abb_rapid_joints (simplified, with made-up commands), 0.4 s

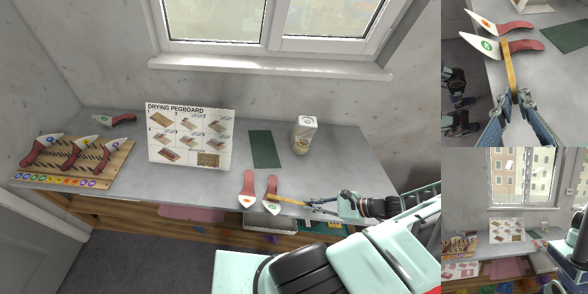R joints 65 59 9 108 39 49 -1, 349 -196 31, 29 64 -71, 95 -15 26, 13. Torso joints 408. Base. Head 6 49. Camera -2 143 762, 66 7 -75, 10 -99 0
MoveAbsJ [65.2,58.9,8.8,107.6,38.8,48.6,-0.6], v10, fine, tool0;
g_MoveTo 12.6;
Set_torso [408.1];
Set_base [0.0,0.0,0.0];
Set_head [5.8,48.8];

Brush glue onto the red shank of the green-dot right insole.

MoveAbsJ [65.5,59.3,8.1,105.8,38.0,50.2,-0.2], v30, fine, tool0;
g_MoveTo 8.6;
Set_base [0.0,-0.2,0.0];
Set_head [5.6,48.7];
